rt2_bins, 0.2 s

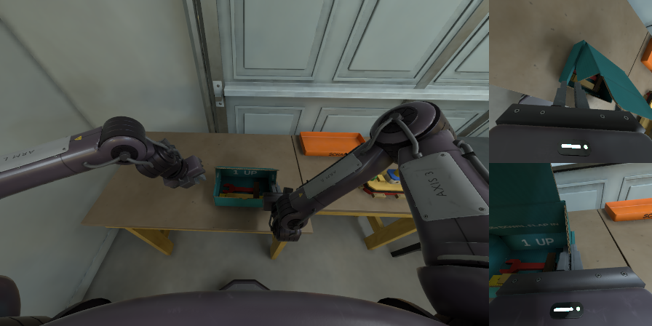R 497 -119 109, 95 1 -33, 0 -100 -2, 2. L 464 157 196, 38 -24 -90, 30 -88 36, 14. Base. Head 0 49. Camera 133 2 661, 66 0 -75, 0 -100 0

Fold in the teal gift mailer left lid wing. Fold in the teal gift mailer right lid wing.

0 128 128 128 128 128 128 247 135 133 147 98 172 149 129 128 128 128 128 128
